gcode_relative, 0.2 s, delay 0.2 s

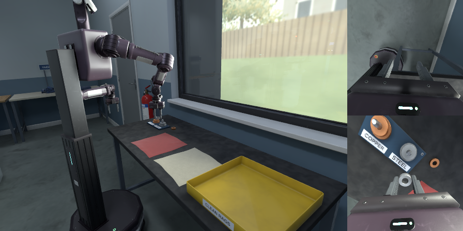R 435 -183 104, -1 0 -100, 42 -91 -1, 35. L 384 299 104, 0 0 -100, 94 -34 0, 64. Base. Camera -614 -1138 526, 76 58 -28, 59 -80 -5

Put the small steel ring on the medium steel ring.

T1 G91 G1 X0.0 Y0.0 Z0.0 A0.0 B0.0 C0.0 S22.0
T2 G91 G1 X-0.4 Y0.0 Z0.2
